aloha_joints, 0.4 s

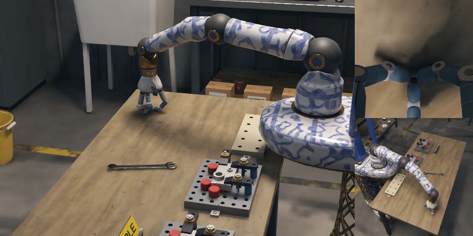R joints 12 77 -13 42 14 63 -24, 667 -187 -2, -1 0 -100, 100 3 -1, 12, tips 0 -14 131, 12 7 131, -12 7 131. Torso joints 590. Base. Camera 10 1704 944, 25 -86 -44, -96 -27 -2
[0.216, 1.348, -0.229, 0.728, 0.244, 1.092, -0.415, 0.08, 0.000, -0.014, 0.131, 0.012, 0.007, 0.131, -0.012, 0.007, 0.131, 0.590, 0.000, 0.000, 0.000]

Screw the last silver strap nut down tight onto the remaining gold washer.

[0.211, 1.247, -0.207, 0.823, 0.211, 1.094, -0.554, 0.00, 0.000, -0.004, 0.123, -0.003, -0.001, 0.119, 0.003, -0.002, 0.120, 0.590, 0.000, 0.000, 0.000]
